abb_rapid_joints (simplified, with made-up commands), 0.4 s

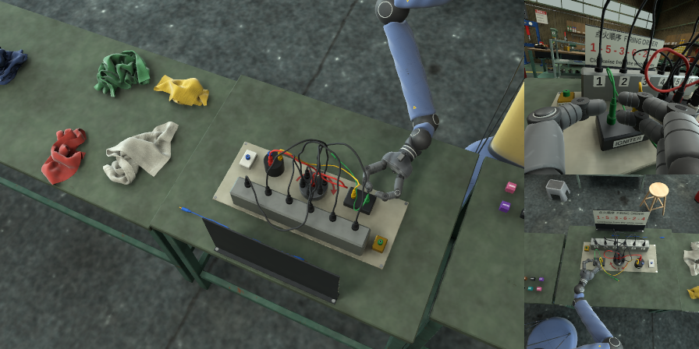R joints 21 54 -75 100 63 -30 132, 773 -424 949, 98 -18 -12, -18 -98 6, 15, tips 0 -19 159, 15 18 160, -15 18 160. Torso joints 934. Base. Camera 1562 -165 2623, -34 -33 -88, -55 83 -9
MoveAbsJ [21.3,53.5,-74.9,100.4,63.1,-30.0,132.1], v10, fine, tool0;
g_MoveTo 14.8;
Set_thumb [0.0,-19.2,158.8];
Set_index [15.2,18.3,160.4];
Set_middle [-15.2,18.0,159.6];
Set_torso [934.0];
Set_base [0.0,0.0,0.0];

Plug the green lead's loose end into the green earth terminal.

MoveAbsJ [19.4,54.3,-74.9,102.8,65.4,-29.5,130.1], v60, fine, tool0;
Set_thumb [0.0,-19.0,158.8];
Set_index [15.2,18.1,160.6];
Set_middle [-15.2,17.9,159.5];
